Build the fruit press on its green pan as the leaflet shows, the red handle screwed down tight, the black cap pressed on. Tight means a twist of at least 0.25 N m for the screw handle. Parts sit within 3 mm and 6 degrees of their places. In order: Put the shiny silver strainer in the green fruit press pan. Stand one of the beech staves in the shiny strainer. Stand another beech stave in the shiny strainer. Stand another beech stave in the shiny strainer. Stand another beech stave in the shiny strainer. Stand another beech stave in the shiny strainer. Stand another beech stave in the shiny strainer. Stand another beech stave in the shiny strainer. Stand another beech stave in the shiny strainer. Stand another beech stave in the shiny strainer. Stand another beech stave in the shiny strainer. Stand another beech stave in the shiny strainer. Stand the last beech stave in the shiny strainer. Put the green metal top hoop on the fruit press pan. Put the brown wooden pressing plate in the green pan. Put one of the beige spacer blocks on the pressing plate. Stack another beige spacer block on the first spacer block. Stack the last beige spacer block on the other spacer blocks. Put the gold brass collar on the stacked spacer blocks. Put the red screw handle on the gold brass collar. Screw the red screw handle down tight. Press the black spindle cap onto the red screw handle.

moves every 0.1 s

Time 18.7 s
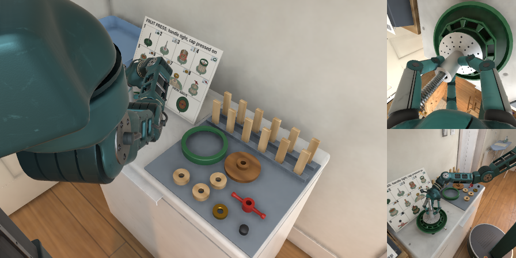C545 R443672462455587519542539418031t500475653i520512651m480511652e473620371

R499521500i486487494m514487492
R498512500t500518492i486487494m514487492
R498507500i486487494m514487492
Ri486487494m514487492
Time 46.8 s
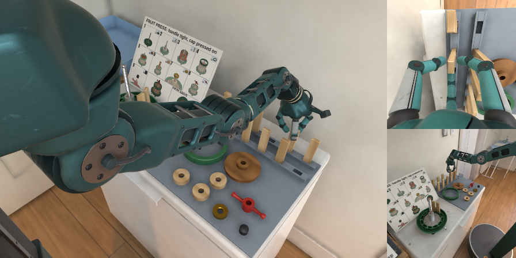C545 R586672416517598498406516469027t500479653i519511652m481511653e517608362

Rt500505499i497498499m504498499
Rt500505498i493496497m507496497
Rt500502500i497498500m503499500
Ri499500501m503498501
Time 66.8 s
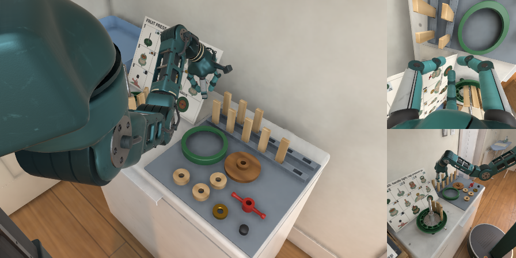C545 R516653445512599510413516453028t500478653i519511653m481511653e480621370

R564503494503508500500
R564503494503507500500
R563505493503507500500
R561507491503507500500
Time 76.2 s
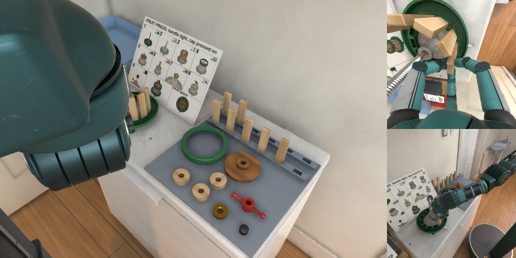C545 R429666450505599515407511465012t500485652i513508651m489506651e437600377

R500497501t500498500i502501500m498501500
R500488500t500498500i502501500m498501500
R501477500500501500500m498501500
R501469499500503501500t500497500i503502500m495503500
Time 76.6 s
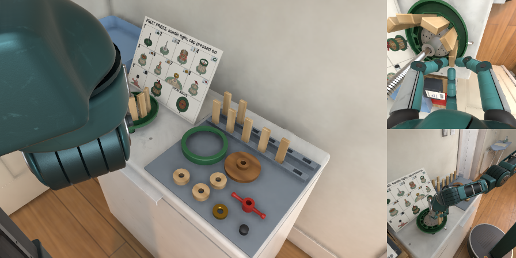C545 R429660451505599515407510466016t500483652i515509651m487507651e437602376

R503464500500507501500t500496500i503502501m494503501
R509458503501514502500m495503501
R516452507502520504500t500497500i502501501
R522456509503523506500t500498501m498501501
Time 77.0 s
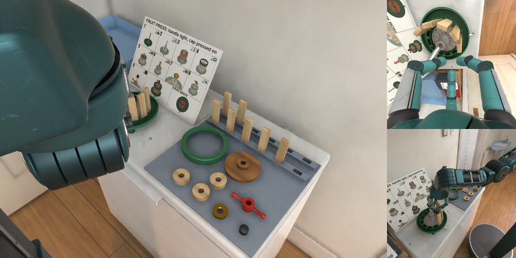C545 R433642453504599517401506488025t500478652i518510652m482510652e438595379

R527465511503524506500t500499501
R530477512503523506500i501501501
R532486512504522506500
R538498512505525506500
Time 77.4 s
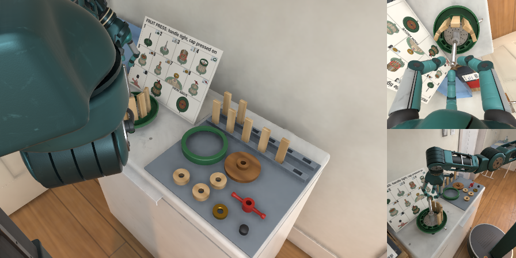C545 R446633458502598522403497522027t500478653i519511653m481511652e445584386

R545507512506529508500
R553516509508534509500
R558522506508537510500
R560525502508538510500
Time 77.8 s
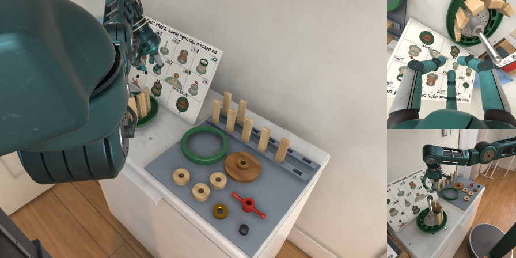C545 R469640462502595531427480565027t500478653i519511653m481511652e459581390

R561525499508539510500
R559525494507541510500
R558523490507541510500
R557520487506541509500
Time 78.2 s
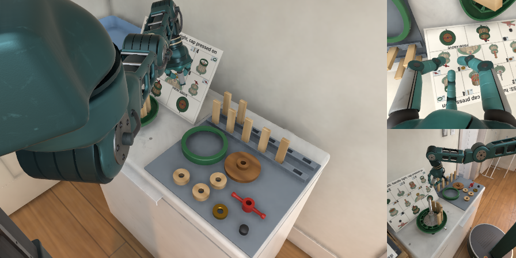C545 R494651460509592538479464591027t500478653i519511653m481511652e476586389

R556517484504542510500
R555513482503542510500
R554511479503541510500
R553509476502541510500
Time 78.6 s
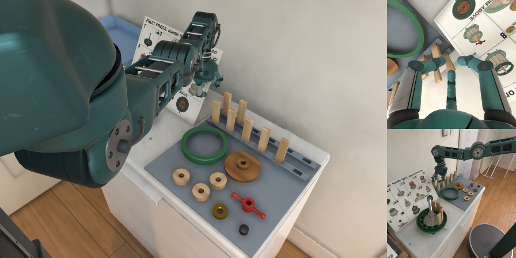C545 R517656452518592534541462583027t500478653i519511653m481511652e493589385

R552507474502542510500
R551504471502542510500
R550504469502541511500
R550501467502541511500
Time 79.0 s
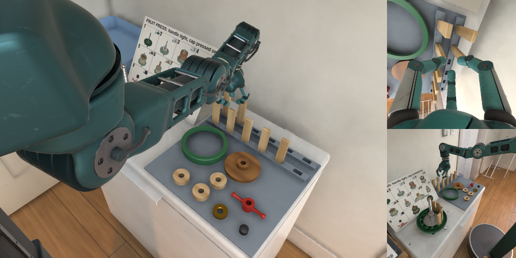C545 R539658439521595524586471542027t500478653i519511653m481511652e508594377

R549499464501541511500
R547498460501541511500
R547497458501541511500
R545497456501540511500
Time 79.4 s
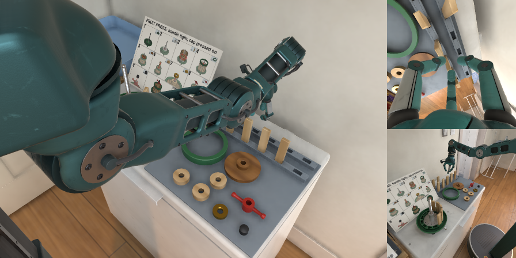C545 R560657422516598513598486484027t500478653i519511653m481511652e521599365

R543498456501539511500
R536503460501535510500
R528507467501529508500
R517512478500520505500
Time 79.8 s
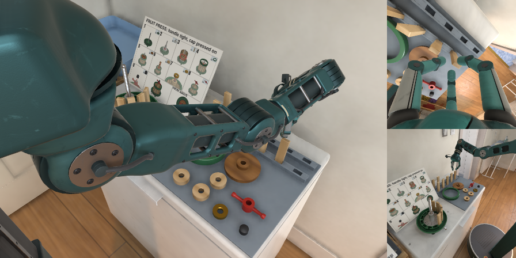C545 R574659407507599509580499440027t500478653i519511653m481511652e530603353

R509512487500511502500
R504509494500505500500
R501506497500502500500
hold
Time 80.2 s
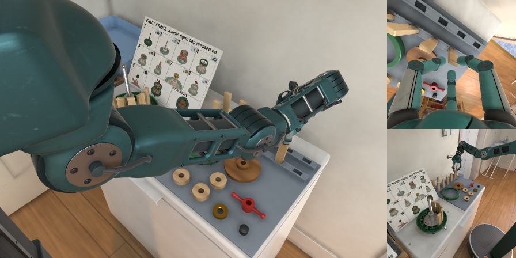C545 R575663404507599508576500435027t500478653i519511653m481511652e531606350

hold
hold
R501509500500501500500
R501518501
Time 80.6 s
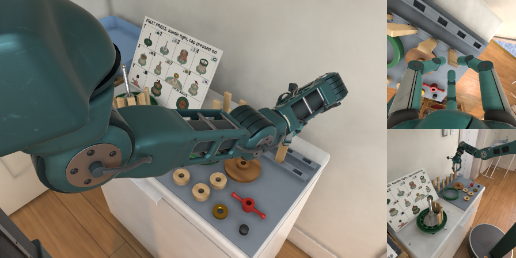C545 R575665404507599508575500434027t500478653i519511653m481511652e531606350

R501521500500502500500
R501518501
R500512500
hold
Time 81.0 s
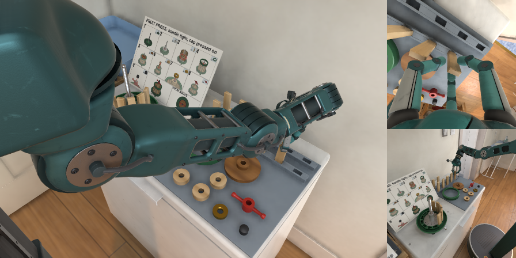C545 R576671404507599508574500433027t500478653i519511653m481511652e532604350

hold
Rt500503500i497498500m502499500
Rt500509500i492495500m507496500
Rt500503499i498499499m502499499
Rt500505498i493496497m507496497
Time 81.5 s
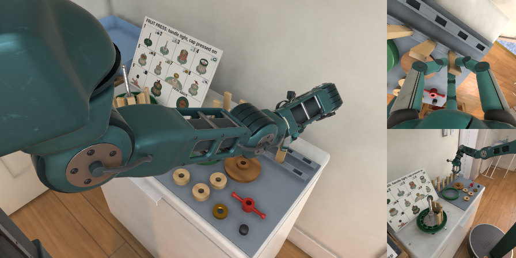C545 R575671404507599508574500433017t500484652i515508653m485509652e531605350

Rt500504500i496498500m503498500
Rt500503501i497498501
Rt500500501i502501501m497502501
Rt500501499i496498497m503498498
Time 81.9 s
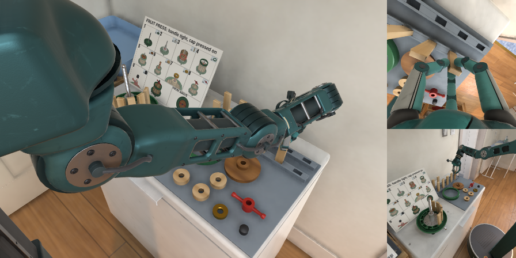C545 R575671404507599508574500433014t500486653i513508653m486508653e531605350

Rt500504497i492495495m507496496
Rt500507496i489494494m511494494
hold
hold
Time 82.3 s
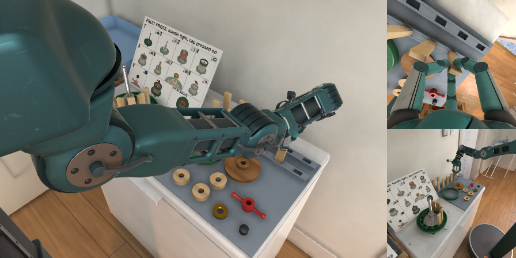C545 R575671404507599508574500433010t500488651i512507652m488507651e531605350

R500490500t500505498
R500480500
R500477502
R500479505500501500500
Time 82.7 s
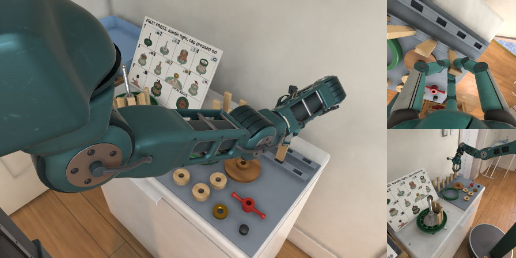C545 R575665404507599508574500433010t500488651i512507652m488507651e531606350

R498476514500502499500
R495473523501503498500
R489473532501505498500
R482474537501506498500
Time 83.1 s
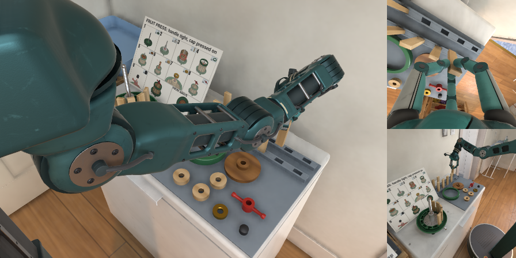C545 R573655413509599508571499430010t500488651i512507652m488507651e529603354

R472474540501506499500
R464477541500507500500
R459479540500507500500
R456480539500507501500
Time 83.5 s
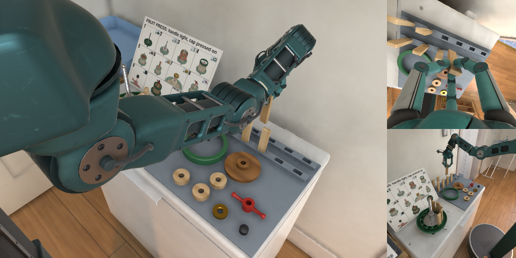C545 R559644430511599508564499423010t500488651i512507652m488507651e521601364

R453483537500506502500
R452484536500506501500
R449487533500506501500
R447490532500506502500
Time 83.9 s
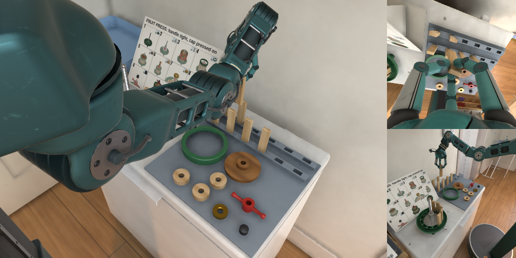C545 R538638445510599506556500417010t500488651i512507652m488507651e510600373

R446495530500506502500
R445499528500506502500
R445505526500505502500
R445510524501505502500
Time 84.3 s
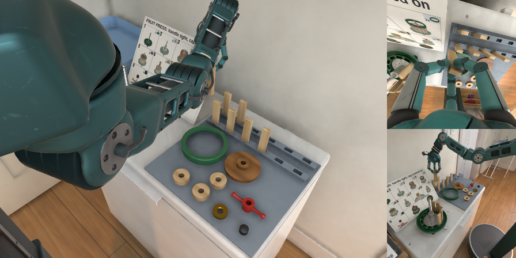C545 R515637457507600505549501413010t500488651i512507652m488507651e497599380

R445515522502506501500
R444519520502506501500
R444521517502505501500
R445521516502505501500
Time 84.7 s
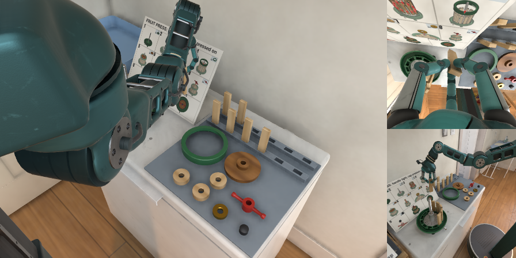C545 R491645466506600506542503409010t500488651i512507652m488507651e484601382

R445522513502505501500
R446521510503504500500
R451520506502503500500
R458517503502503501500
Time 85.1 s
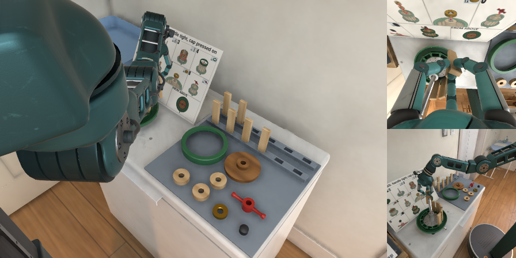C545 R468654470506599508536506407010t500488651i512507652m488507651e471603383

R470511500
R480508498
R489504499
R495502499
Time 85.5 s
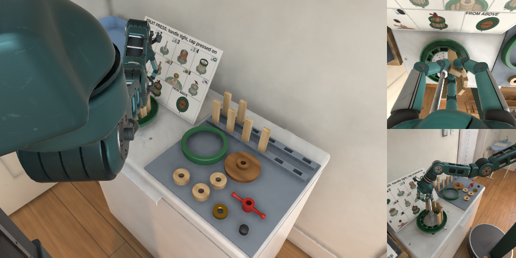C545 R458658470505599509534507406010t500488651i512507652m488507651e465604382

hold
R499500500
hold
hold
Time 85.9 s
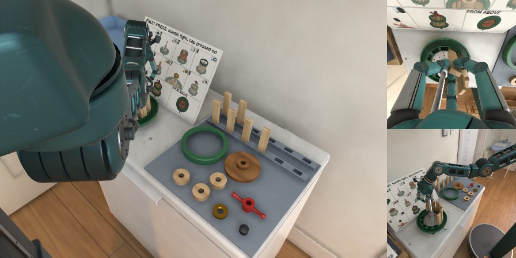C545 R458658470505599509534507406010t500488651i512507652m488507651e465604382

R503502496
R505505493500501500500
R504509494
R501510498
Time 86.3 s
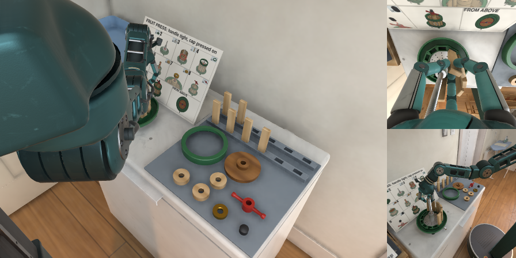C545 R459660468505599510533507406010t500488651i512507652m488507651e466608380

R499511501
R498511504
R498509505
R498508504
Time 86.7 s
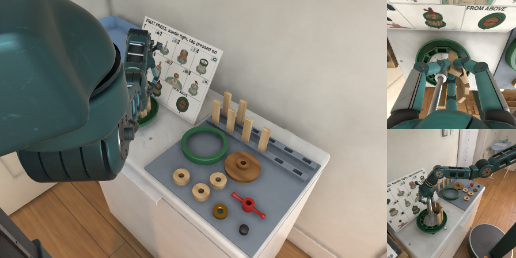C545 R458665469505599509533507406010t500488651i512507651m488507651e465605381

R498505503
R499503502
Rt500504498
hold
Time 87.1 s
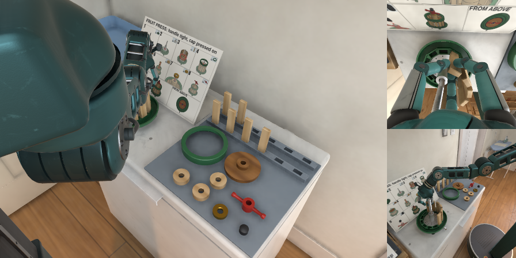C545 R458666470505599509533507406010t500488651i512507651m488507651e465603383

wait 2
Rt500503498i493496496m507496497
R500500500t500501500i497499499m502499499
R500499500t500499500i501500500m499500500
R500497500t500499500i501501500m499501500
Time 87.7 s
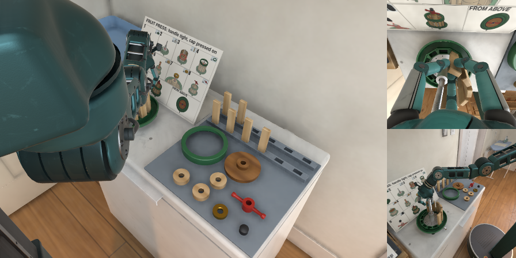C545 R458666470505599509533507406013t500487652i513507652m486508652e465603382

R500489500t500498500i502501500m499501500
R500480500t500497500i502501500m498501500
R501474500500499500500t500496500i503501500m497501500
R502472499500497500500t500496500
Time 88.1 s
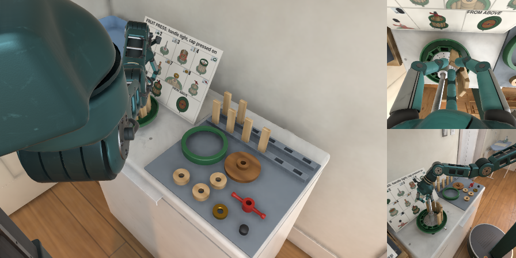C545 R458657470505599510535507406019t500483651i515509652m484509652e465604382

R501467495501492501500i502501500
R498464488503487501500t500497501i502501501
R492460479505480501500m499501501
R486458470507474502500
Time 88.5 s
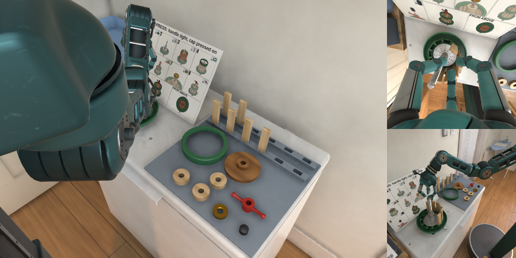C545 R456641464501599517555514417023t500480652i517510653m483510652e467609379

R479459464508469502500
R474463461509467502500
R469466460509467503500
R467469459508467503500
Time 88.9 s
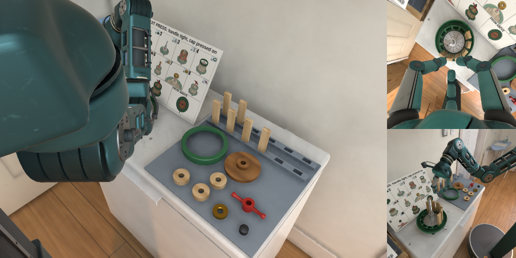C545 R444626448487595528585525453024t500480652i517510653m482510653e468617373

R467471459508467502500
R468473460508468502500
R471477465508471503500
R475480470506476503500
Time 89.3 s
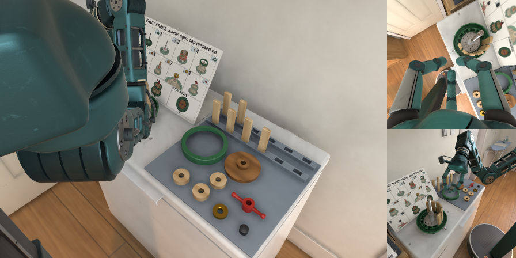C545 R432615432472591531595531497024t500480652i517510653m482510653e467619372

R481485477504481502500
R486489484503486501500
R492494491
R497497497500498501500
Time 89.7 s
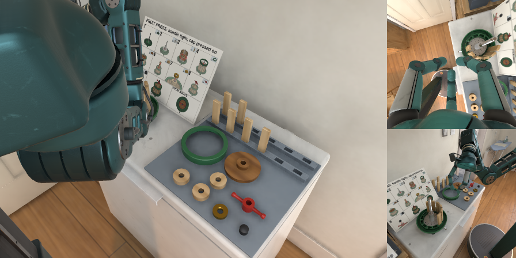C545 R427611426466589530594532513024t500480652i517510653m482510653e466619372

hold
hold
hold
B500500496
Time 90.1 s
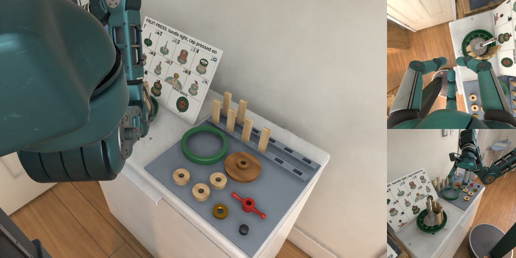C545 R427611426465589530594532513024t500480652i517510653m482510653e466618372

B500500489
B500500480
R501500500 B500500471
B500500463
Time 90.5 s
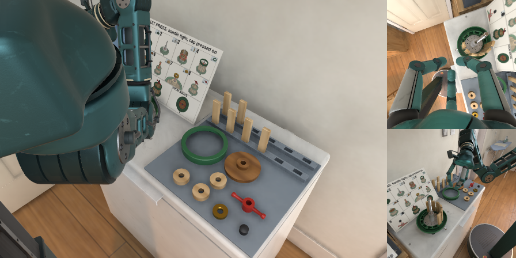C545 R435611427467589532594532507024t500480652i517510653m482510653e470618371

R502500499 B500500456
B500500449
B500500442
B500500437
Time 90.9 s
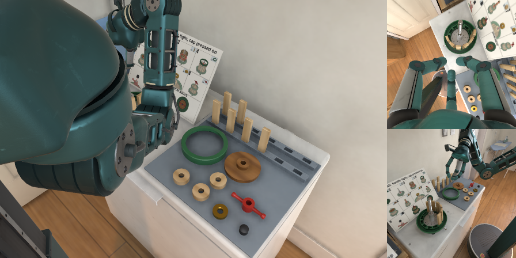C545 R456611428473589537594532492024t500480652i517510653m482510653e481619368

R501500500 B500500431
B500500427
B500500423
B500500420
